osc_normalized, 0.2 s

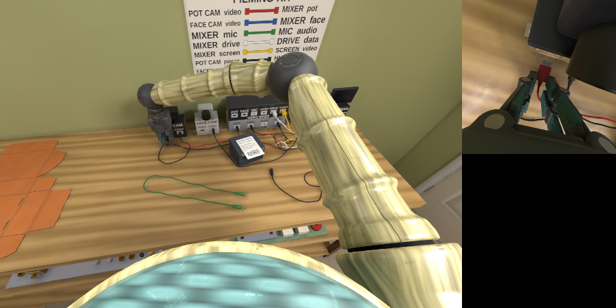R 726 322 48, 8 1 -100, 20 -98 0, 20. Base. Head 3 48. Camera 129 4 635, 67 3 -75, 5 -100 0

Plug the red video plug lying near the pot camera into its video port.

[0.034, 0.006, -0.004, 0.000, 0.000, 0.000, 0.99, 0.000, 0.000, 0.000, 0.000, 0.000]
